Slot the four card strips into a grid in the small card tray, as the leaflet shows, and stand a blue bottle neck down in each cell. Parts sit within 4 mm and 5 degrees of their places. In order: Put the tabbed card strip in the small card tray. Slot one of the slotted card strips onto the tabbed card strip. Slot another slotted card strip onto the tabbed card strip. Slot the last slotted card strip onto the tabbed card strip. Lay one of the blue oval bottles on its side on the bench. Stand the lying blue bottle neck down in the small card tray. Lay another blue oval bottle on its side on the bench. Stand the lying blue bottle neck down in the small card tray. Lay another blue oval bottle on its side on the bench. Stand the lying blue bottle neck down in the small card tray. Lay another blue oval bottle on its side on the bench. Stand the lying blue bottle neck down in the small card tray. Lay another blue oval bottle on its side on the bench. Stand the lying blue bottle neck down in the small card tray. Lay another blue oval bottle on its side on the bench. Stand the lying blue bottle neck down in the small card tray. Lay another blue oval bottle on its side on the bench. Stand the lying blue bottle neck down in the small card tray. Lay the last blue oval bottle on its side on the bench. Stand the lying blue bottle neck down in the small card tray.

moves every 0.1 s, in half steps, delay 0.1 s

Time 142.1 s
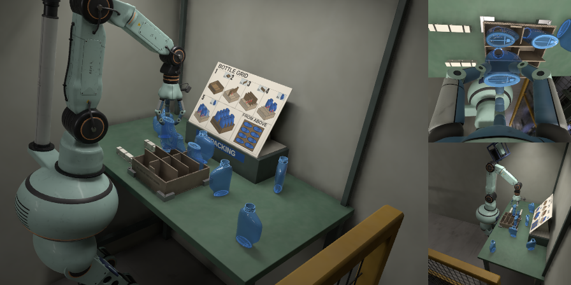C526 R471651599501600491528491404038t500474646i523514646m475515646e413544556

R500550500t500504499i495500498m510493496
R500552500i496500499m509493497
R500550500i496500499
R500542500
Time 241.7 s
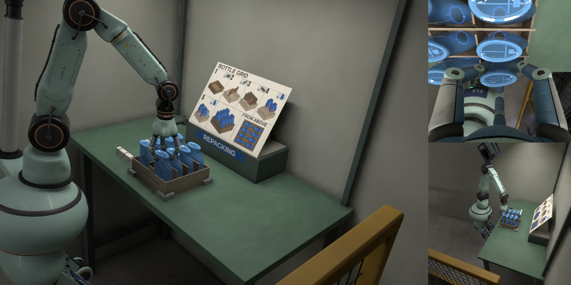C526 R471668561500600500523500403039t500472646i524513646m476513647e409548544

hold
R500498500
hold
R500500500
Ri492500498
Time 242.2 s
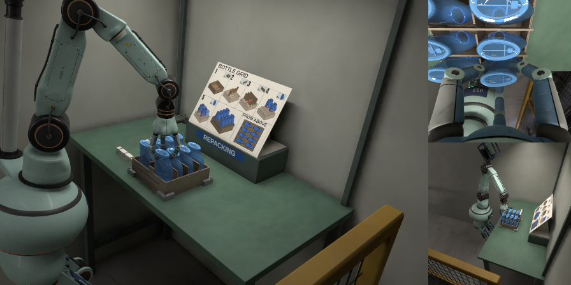C526 R471667561500600500523500403039t500472646i523513646m476513647e408547543

hold
hold
R500504500497506500500
R501506499496512499500
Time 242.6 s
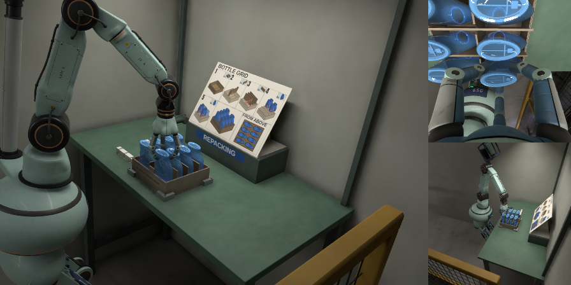C526 R471667561500600500523500403039t500472646i523514646m476513647e408547543

R501508499497510497500
R500508500499506499500
R500508500
R503508500
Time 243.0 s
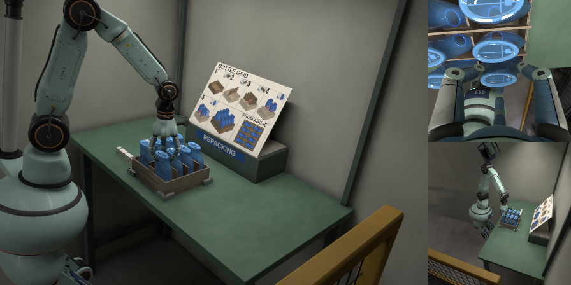C526 R471669561500600497516497401039t500472646i523514646m476513647e409548544

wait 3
Rt500502499i497500499m505497498
Rt500499500i499500500m501500500
Rt500498500i502501500m498501500
Rt500496500i504502500m497502500
Rt500493500i507504500m493504499
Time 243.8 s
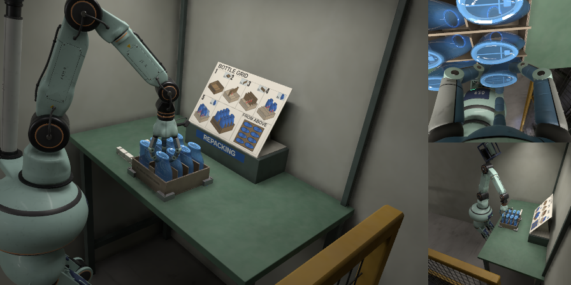C526 R472670561500600497516497401041t500471646i524514646m474515647e410548544

R499500501500502500500t500493501
Rt500496501i504502501m496502500
Rm499501500
hold
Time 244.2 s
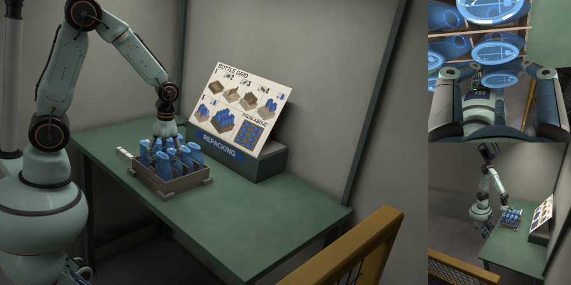C526 R472670561500600497515497401056t500464647i530518646m468518646e410548544

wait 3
R499478499
R499454499
R499428499
R494412497
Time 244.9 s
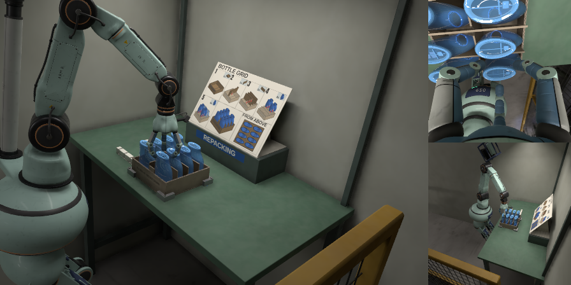C526 R471663561500600497515497401056t500464647i531518647m468518646e407547543

R486408495
R477414492
R476436491
R481458494
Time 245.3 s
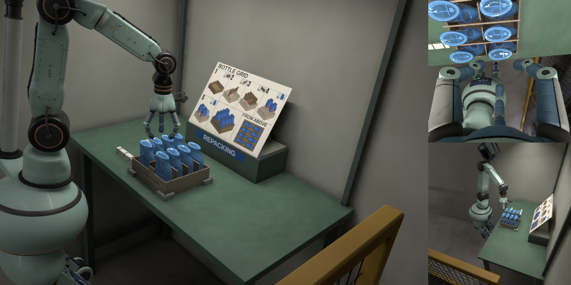C526 R468644560501600498515497401056t500464647i531518647m468518646e394544539

R490478496
R497490497
R499498499
hold
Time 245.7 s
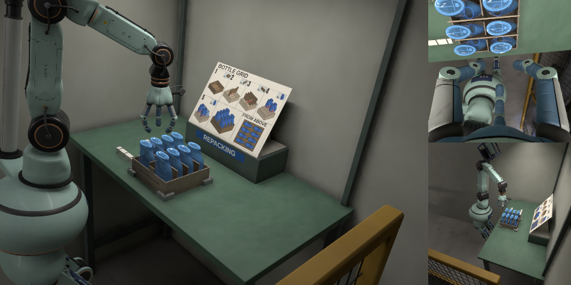C526 R466640559501600497515497401056t500464647i531518647m468518646e389544537

hold
R500500500
hold
hold
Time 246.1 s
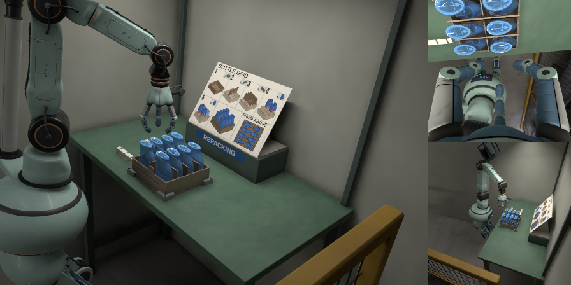C526 R466640559500600497515497401056t500464647i531518647m468518646e389544537

hold
hold
hold
hold
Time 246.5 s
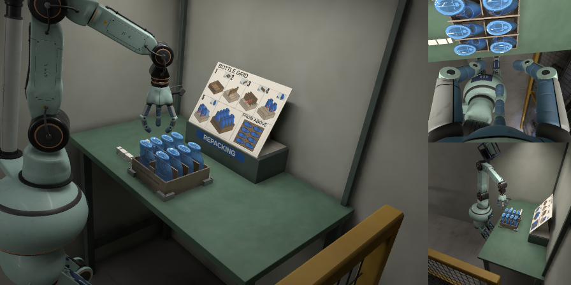C526 R466640559500600497515497401056t500464647i531518647m468518646e389544537

done
